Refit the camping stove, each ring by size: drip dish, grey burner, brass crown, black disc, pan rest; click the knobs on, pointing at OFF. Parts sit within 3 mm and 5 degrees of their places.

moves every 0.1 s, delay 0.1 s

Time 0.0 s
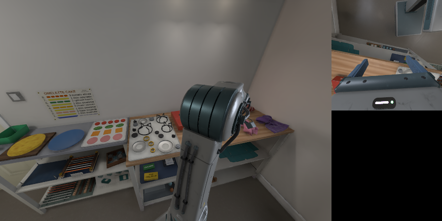C531 R578611359501600500414501449110e521529296

hold
B500500498
B500500494
B500500486
B501500478
B501500471
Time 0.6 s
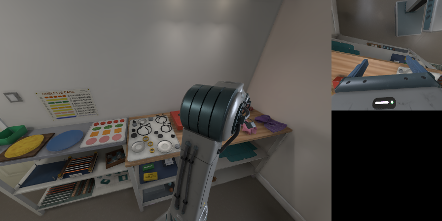C531 R578611359501600500414501449110e521529296

B501500466
B500500460
R501500499 B501500454
B501500448
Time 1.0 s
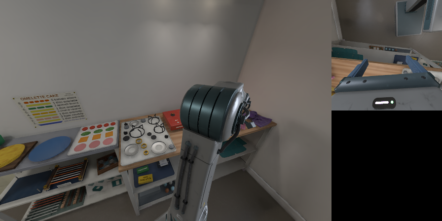C531 R578611359501600500414501449110e521529296

B501500443
B501500438
B502500434
B502500429
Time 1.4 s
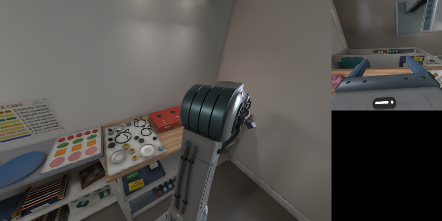C531 R578611359500600500414501449110e521529296

B502500425
B501500421
R501500500 B501500418
B502500415
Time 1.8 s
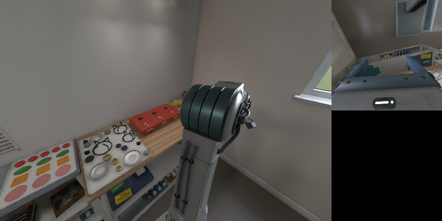C531 R578611359500600500414501449110e521529296

B502500414
B502500412
B502500411
B502500411
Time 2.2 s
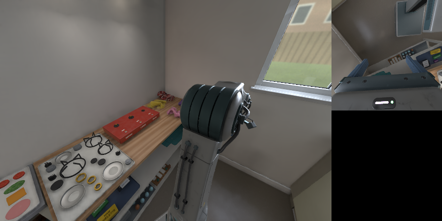C531 R579611359500600500414500449110e521529296

R500500500 B502500411
B502500412
B502500413
B502500415
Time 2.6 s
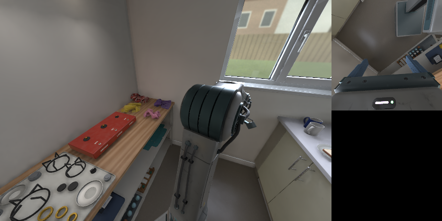C531 R579611359500600500414500449110e522529296

B502500418
B501500421
B501500424
B502500427
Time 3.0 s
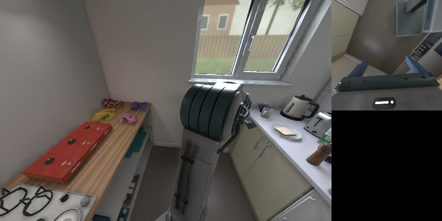C531 R579611359500600500414500449110e521529296

B502500432
B501500437
B501500443
B501500448
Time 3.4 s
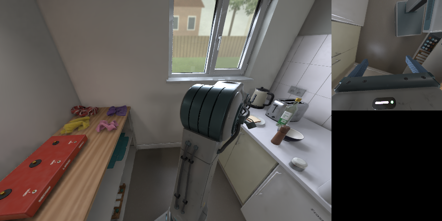C531 R579611359500600500414500449110e521529296

R499500501 B501500453
B501500459
B501500466
R499500500 B501500473
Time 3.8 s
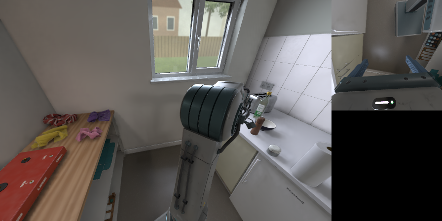C531 R579611359500600500414500449110e521529296

B501500479
B500500485
B500500492
B501500500
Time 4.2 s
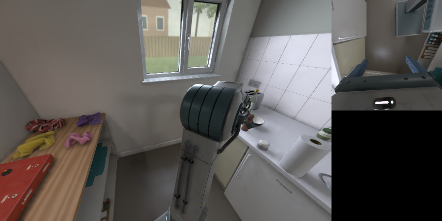C531 R578611359500600500414501449110e521529296

B503500508
R499500501 B506500516
B509500525
B513500533
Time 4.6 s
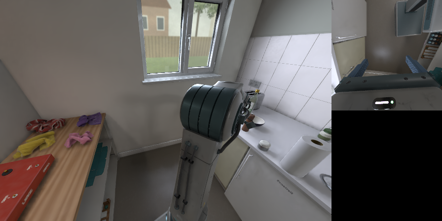C531 R578611359500600500414501449110e521529296

R499500501 B516501541
B518501548
B520501554
B523501559
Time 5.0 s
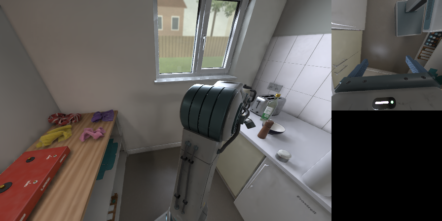C531 R578611359500600500414500449110e521529296

B526502565
B528502571
R499500500 B529502574
B530502577
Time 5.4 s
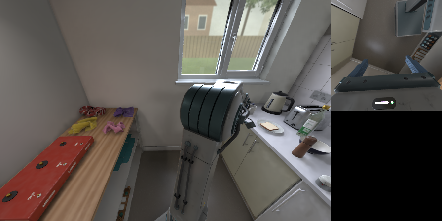C531 R578611359500600500414500449110e521529296

R499499500 B532502581
B533503584
B533503586
B533503586
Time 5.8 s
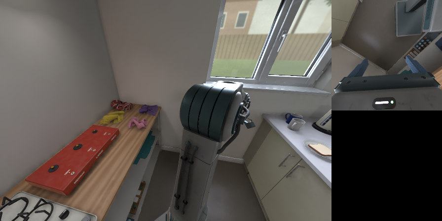C531 R578611359500600500414500449110e520529296

B533503584
B533503583
B532503582
B531503579
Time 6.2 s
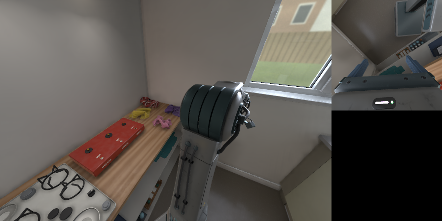C531 R578611359500600500414500449110e520529296

B530503575
B528502571
B526502566
B524502561
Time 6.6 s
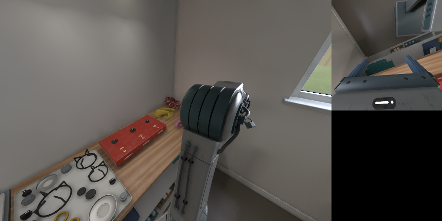C531 R578611359501600500414501449110e521529296

B522502556
B519502549
R501500499 B516501542
B513501534
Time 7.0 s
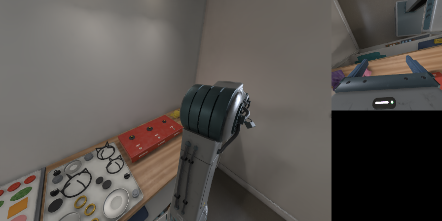C531 R578611359501600500414501449110e520529296

B511501527
B508501521
B504501513
R501500499
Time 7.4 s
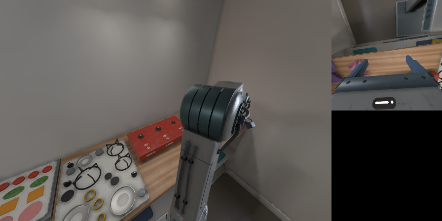C531 R578611359501600500414501449110e521529296

hold
hold
hold
R492499499 B500500500
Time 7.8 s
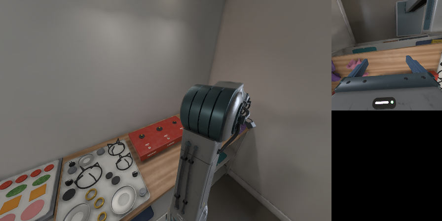C531 R578611359501600500414501449110e521529296

R483499497
R470502495
R460507494
R453511493
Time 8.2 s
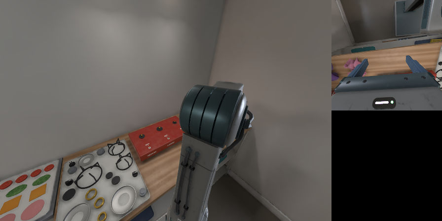C531 R571611358501600500414501449110e519528291

R450513492
R449515492
R449516492500500500460
R449516491500500501460
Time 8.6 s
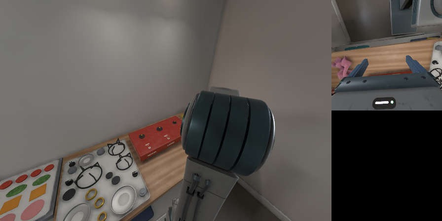C531 R551617355501600501414501449110e518526279

R450516490500500501460
R450516489500500501460
R450517489499500500461
R450517488
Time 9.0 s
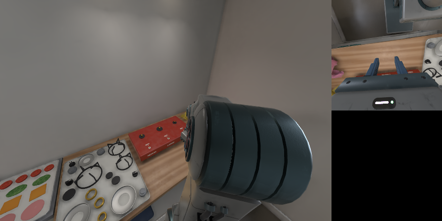C531 R529624351500600501414501449030e518526272

R450518488
R451518487
R452518486
R452518485
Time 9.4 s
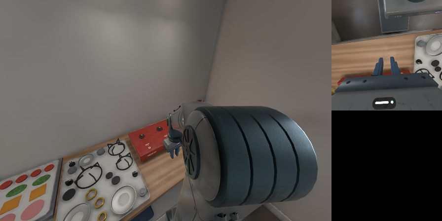C531 R508631346501600500414501449019e518526271

R452518484500500501500
R453518483
R453518481
R453518481
